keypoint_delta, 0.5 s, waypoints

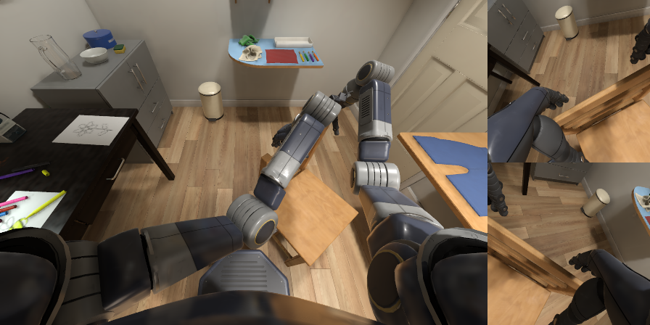R 329 467 510, 15 97 -21, -58 26 77, 96, tips 15 -12 123, 22 106 124, 4 106 125, -13 107 122, -28 102 104. L 184 467 399, 29 95 -10, 59 -26 -77, 96, tips 15 12 123, 22 -105 124, 4 -106 125, -13 -107 121, -28 -105 102. Base. Head 0 54. Camera 1350, 0 82 58, 100 0 0

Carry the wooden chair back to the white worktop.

R498589501500501500501501501t500500500i500500500m500500500r500499499l500504498 L498588502499500498501500499t500500500i500499500m500500500l500500500 B500500500 E501500
